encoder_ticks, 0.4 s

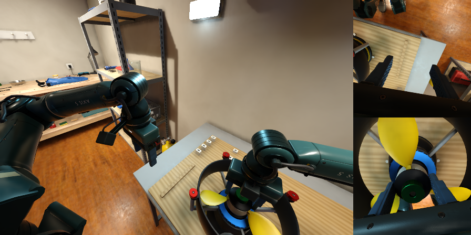R joints 89 34 -91 124 -92 89 103, 339 -88 194, 0 0 -100, -23 -97 0, 63. L joints 92 60 -71 134 -75 104 -126, 308 211 292, 0 0 -100, 38 93 0, 70. Torso joints 437. Base. Camera 113 32 585, 79 30 -54, 35 -94 0
3055,2440,1018,3460,1003,3066,3217,63,3089,2730,1243,3577,1197,3232,616,70,437,0,0,2048

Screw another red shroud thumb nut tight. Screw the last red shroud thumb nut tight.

3055,2443,1019,3460,1003,3066,3163,53,3090,2729,1243,3577,1197,3232,618,70,437,0,0,2048
